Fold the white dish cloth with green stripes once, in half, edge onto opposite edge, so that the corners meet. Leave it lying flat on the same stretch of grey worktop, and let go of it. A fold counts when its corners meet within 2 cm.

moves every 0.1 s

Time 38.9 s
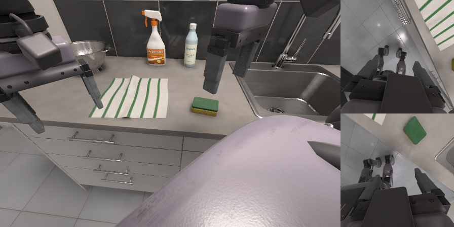C543 R529540316500600500577500564094e599496302 L451549299500600500578500563094e418494235

R500500500500500500485 L500500500500500500485
R493505505502503501500 L496503508503503501500
R481513513504507502472 L490509520507509502472
R473519519506509502500 L485514529509513503500
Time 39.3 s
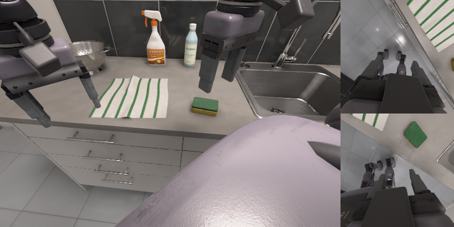C543 R525543318499600502580500561066e596494303 L449551303499600505581498558083e417495236

R471521521507510503487 L483516532510514504471
R471523521507511504500 L484516532511513504500
R471524521507511504491 L485517531511513504490
R470526521507510503500e471493517 L484519531510514504500e496513507
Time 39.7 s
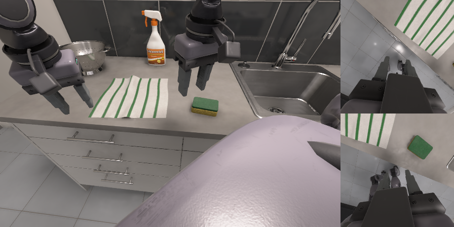C543 R512554328496599514589498546044e585487307 L442559318496597522592495538044e415501239

R470527520507510504492e472502524 L484520531511514504493
R471529520507511504500e472509528 L484522532511514504500
R471530520507511504495e471514530 L484523531511513504494
R472531519507510504500e471516529 L485524529510513504500
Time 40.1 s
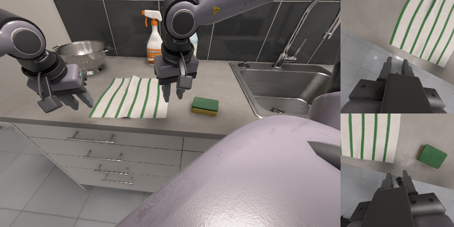C543 R500566336494597524595498531031e572490318 L435568332496593538598497518031e413508242

R474531518507509504497e471518526 L487523527509512504497
R477529516506509503500e473519523 L488522524509511503500
R479528514505508503500e475522522 L489522522508510502500
R484520510504506502500e484517516 L491516516506507502500
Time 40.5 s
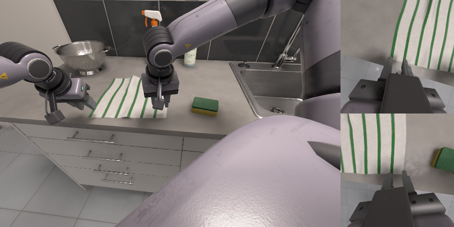C543 R490578343494594533598499519028e560498328 L430578342500587549600499502028e411518245

R493509505e493509507 L496508507
Re500502501
hold
R500500500
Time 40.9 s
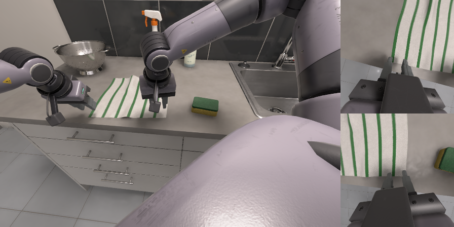C543 R489579343494594534598500518028e558500329 L429579342499587550600500501028e411520246

R500505504 L501504505
R500512510500501500500 L502511512
R500517512 L502517515
R500519510500501500500 L501518512500501500500
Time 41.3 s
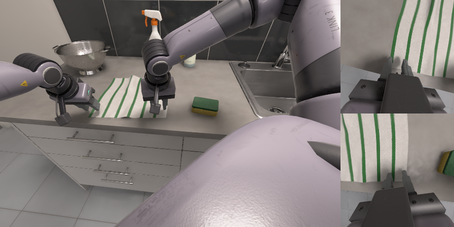C543 R489584347495594534599499517028e557502331 L430584347500587550600500501028e414524249

R501517505 L500516507
R500515501 L500515503
R500513500 L500513501
R500511500 L500511500
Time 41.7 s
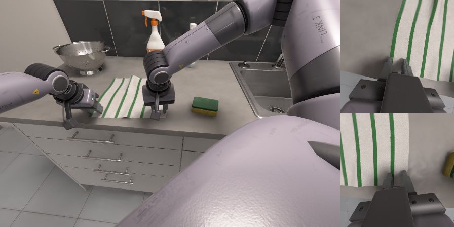C543 R489589348495594535599500517028e555504333 L430589349500586551600500500028e416528251

R501510500499500500500 L500510499
hold
hold
R499506500499500500490 L502507499498500500490
R497504500499500500490 L504504499498500500490
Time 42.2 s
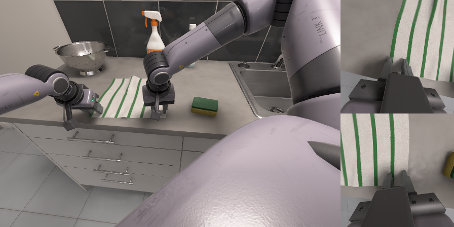C543 R489589348494594535599500516029e555504333 L430588349500586551600500500028e415528251

R495503499499500500490 L506503500498500500490
R494503499499500500490 L507503500
R494503499499500500491 L506503500499500500491
R494503499499500500491 L506503500500500499491
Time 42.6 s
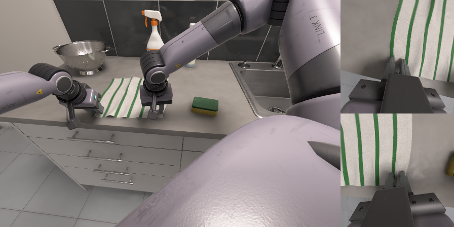C543 R487589348495594534599500516019e552503332 L432588348499586550600501500010e416528251

R496503500500500500491 L504503500500500499495
R498503500 L502503500
R500503500499500500495
R500502500499500500495 L502502500
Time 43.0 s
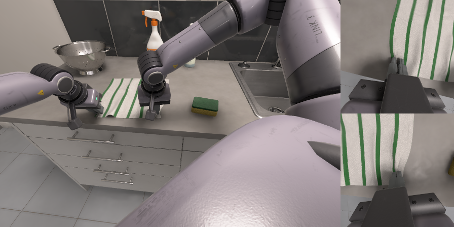C543 R486589348494594534599500516002e551503332 L433588348500586551600500501007e416528251

R500498500 L502498500
R500494500 L501494500
R500490500 L500490500
R500489500 L500489500
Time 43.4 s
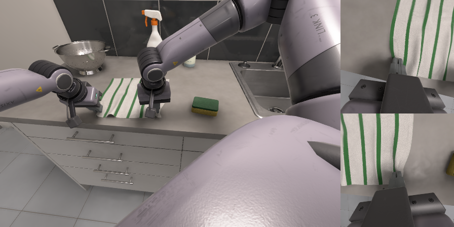C543 R486588347495594534599500516002e552502332 L433587348500586550600500500002e417526251

R500493500 L500493500
R500497500 L500497500
hold
R500500500
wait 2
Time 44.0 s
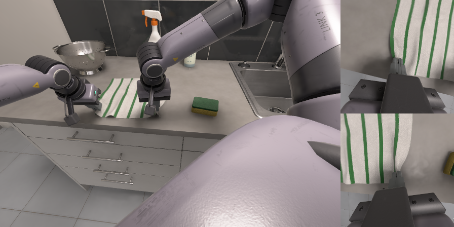C543 R486585347495594534599500516002e553502331 L433584348500586550600500500002e417526251

R501486500500499500500 L499486500500501500500
R501470499500497500500 L498470499500502500500
R501458498e515489492 L498458499
R502455497500498500500e514489491 L498455499
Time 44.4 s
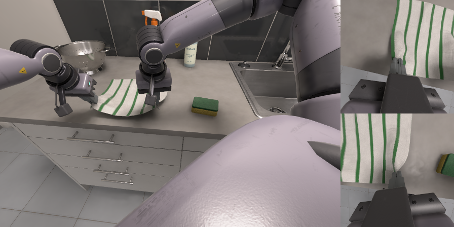C543 R486575347493594534598500519002e557499329 L433574348501586550600500499002e416521250

R501452497e513492493 L499452499
R500451495e510495495 L500450498501500500500
R500449494e506492493 L499449498
R500447494e503487489 L499447499502500500500
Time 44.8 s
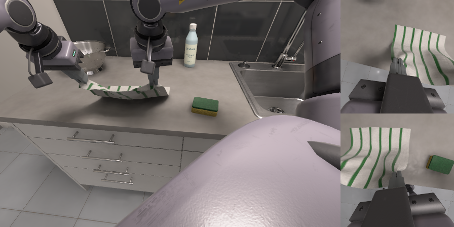C543 R487554345493594533598500520002e562495326 L432553347501586551600500499002e419513248

R499448494500499500500e500485488 L499448498503500500500
R499450494500498500500e499485488 L500449498505500500500
R499453494e497486488 L500452498507499500500
R499457494500499499500e495487489 L500455497508499500500
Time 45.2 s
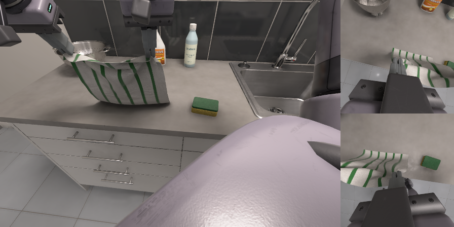C543 R486535343492594533598500522002e561489321 L432534346501583555600500499002e422505246

R499461495500499499500 L499460497509500500500
R499465496500499500500 L499464498509500500500
R500479497 L499478498
R500493499 L501492500502500500500
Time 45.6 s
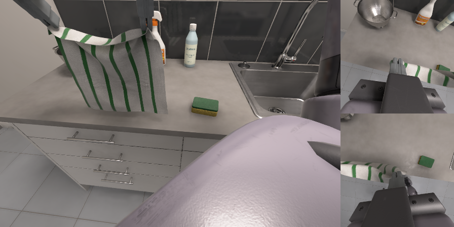C543 R486518341492594533597500523002e559485317 L432517345500576565600500499002e421499242

hold
hold
hold
hold
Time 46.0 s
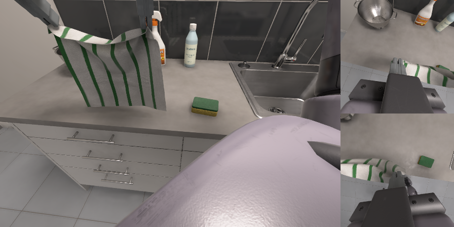C543 R486518341492594533597500523002e559485317 L432517345500575566600500499002e421499241

hold
hold
hold
hold
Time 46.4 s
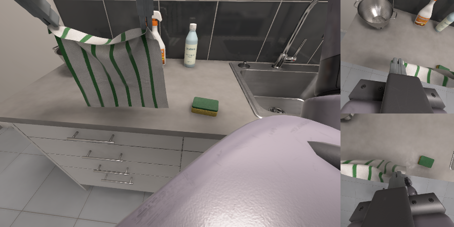C543 R486518341492594533597500523002e559485317 L432517345500575566600500499002e421499241

hold
hold
hold
hold
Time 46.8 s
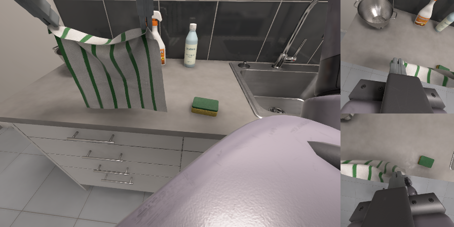C543 R486518341492594533597500523002e559485317 L432517345500575566600500499002e421499241

R501510506500501500500 L500511506
R502521514500502500500 L501521513501501500500
R502526523500504500500 L502526522504501500500
R503525528500506500500 L502524527507501500500
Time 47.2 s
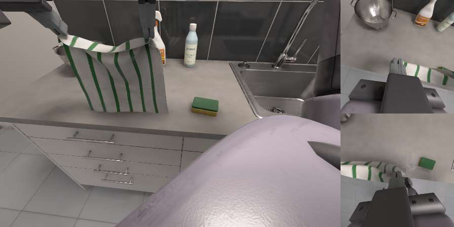C543 R487525346493594533598500520002e560487319 L432524350501574567600500498002e421503244

R503522530500506500500 L503522529510501500500
R504522532500506500500 L503522531513501500500
R504527532500506500500e498515513 L503525531514501500500
R504531529501505500500 L503530528513501500500
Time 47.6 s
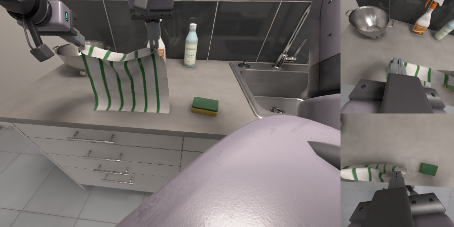C543 R488534357496594534599500512002e559492324 L434532362502563577600500497002e422512249

R503534525501504500500 L502533524512501499500
R502536522500503500500 L502536521512501499500
R502537519500503500500 L502536517511501500500e500519505
R502535515 L502534514509501500500
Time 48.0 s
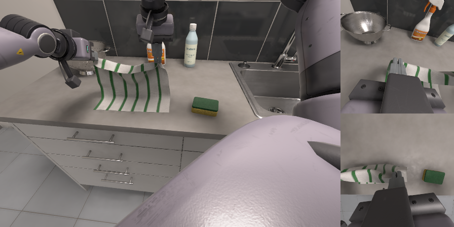C543 R489549368498594534600500506002e558498328 L434547371504549587600500496002e421521252

R501531511501501500500 L501531510508500500500
R500527508500501500500 L500527507506500500500
R500517504 L501517504
hold
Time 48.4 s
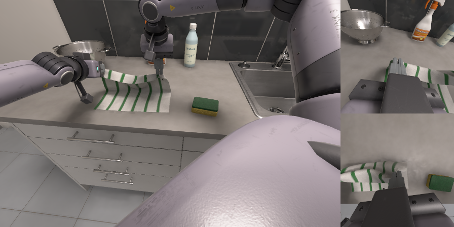C543 R489562372499594534600499504002e557502331 L435559376504540592600500495002e423527254

L500500500501500500500
hold
hold
hold
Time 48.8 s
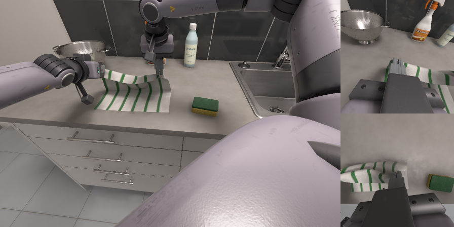C543 R489562372499594534600500504002e557502331 L435560376504539592600500495002e423527254

hold
hold
R501507495 L499507493492499500500
R501515488500499500500e506505502 L500516486485499501500
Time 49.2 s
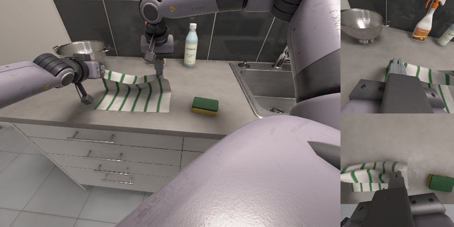C543 R489562372499594534600500504002e557502331 L435560375504540592600500495002e422527254

R501521483500498500500e506507503 L501521482482500501500
R500522482500498500500 L501524480481500501500
R499524479500497500500 L500526478481500500500
R498526477500497500500 L499528477482500500500
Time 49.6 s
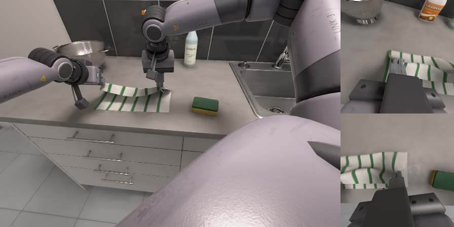C543 R490572364498594534600499508002e559504332 L435570366503565576600500496002e421527254

R498529477500497501500 L499530479483499501500
R498529480500497500500 L499530482486499501500
R499526486500497500500 L500527487491500500500
R498521491 L499522492495500500500
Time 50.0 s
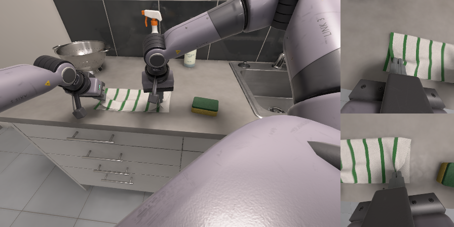C543 R489582356496594534599500512002e557506333 L435581359502578562600500497002e421530254

R499517496e497507504 L499517496
R500512498e499508504 L500513498
R500507499e500506503 L500507499
Re500501501 L500502500
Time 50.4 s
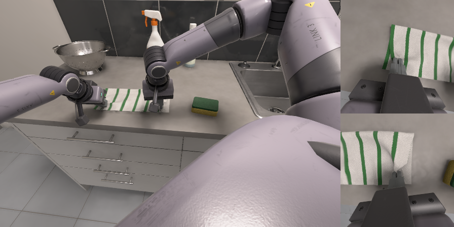C543 R489589354496594534599500512002e556508334 L434588358502580560600500497002e421532254

hold
hold
R502502501499499501511 L499502500500500499511
R504502501499499502525 L496503500500500498525
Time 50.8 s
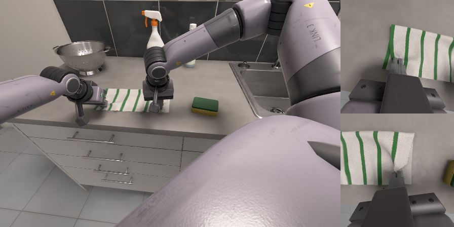C543 R489589355495594534599501513002e557509335 L434588358502580561600500497002e421532254

R507502501 L494503501
R508502502500500500529 L491503501499500499515
R509502502 L490503500
R509502502500501500513 L490503500499499500504
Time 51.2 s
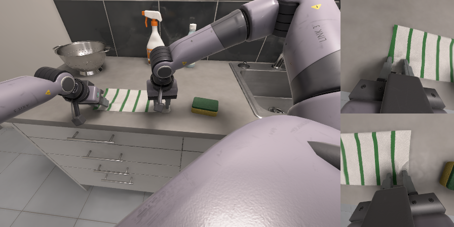C543 R491589355493594534599502513031e561509334 L432588358504580560600498496030e420534254

hold
R503502501 L495502500
R502498499 L496498498
R502491498 L496492496500500500500
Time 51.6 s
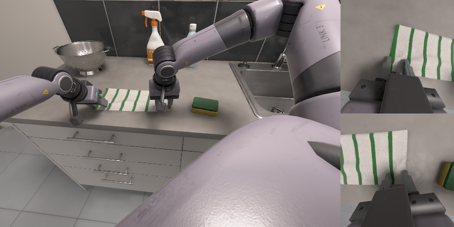C543 R493589355494594534599502513035e562509334 L430588358504580560600498497034e419533253

R501480496501500500500 L498481493501500500500
R501470494502500500531 L500471489502500500531
R501461493503500500500 L499462485502500500500
R501456492503500501540 L499458484503500499540
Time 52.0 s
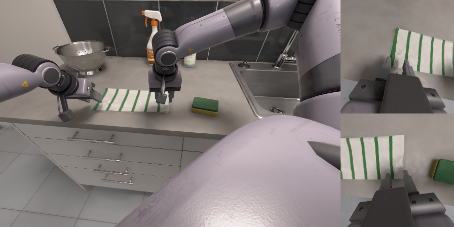C543 R494577353493593536599502513035e565504331 L430577353504579562600498497034e413525249

R501457492503500501540e510487490 L499459485504500499540e486469481
R501464493503500500533e507491492 L500467487504500500540
R501480496502500500500e503494495 L500481493502500500519
R500494499501500500500
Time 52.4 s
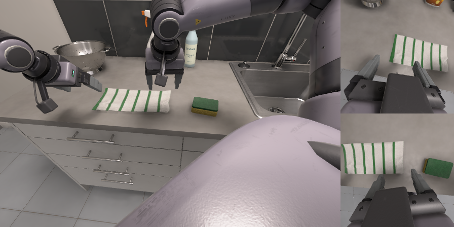C543 R494563350492591540599503513075e568500327 L430563348504575566600498497093e409514242

L500500500
hold
R500500500
hold
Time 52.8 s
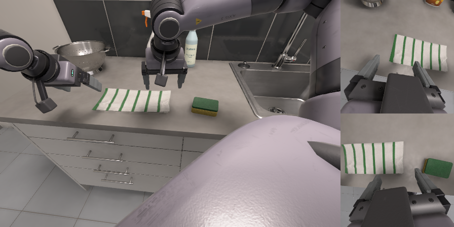C543 R494563350492591540599503513094e568500327 L430563348504576565600498497093e409514242

hold
hold
hold
hold
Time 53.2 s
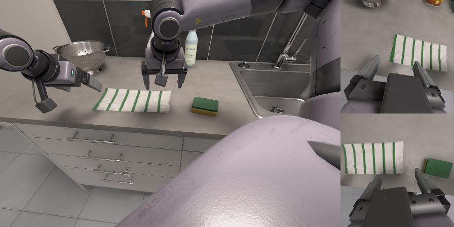C543 R494563350492591540599502513094e568500327 L430563348504576565600498497093e409514242

hold
hold
hold
hold
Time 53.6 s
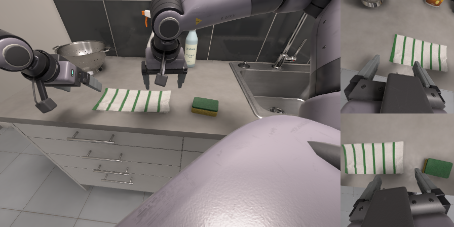C543 R494563350492591540599502513094e568500327 L430563348504576565600498497093e409514242

done
